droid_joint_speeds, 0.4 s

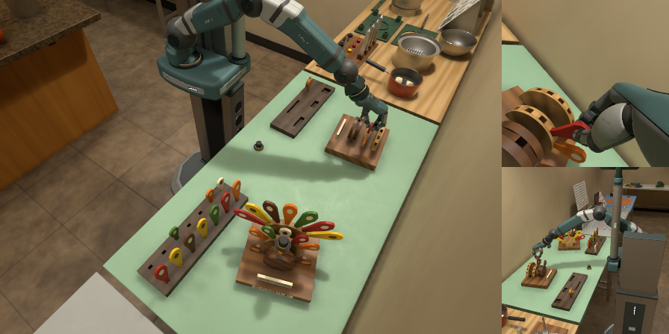R joints -98 52 70 14 0, -57 742 160, -2 12 -99, -13 98 12, 2, tips 16 39 124, 21 56 127, 4 56 126. Torso joints 728. Base. Camera 823 788 920, -51 -32 -80, -54 84 1

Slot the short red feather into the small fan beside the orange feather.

[-0.02, 0.03, -0.01, -0.03, 0.01, 1.00, 0.000, 0.000, 0.000, 0.000, 0.000, 0.000, 0.000, 0.000, 0.000, 0.000, 0.000, 0.000, 0.000]
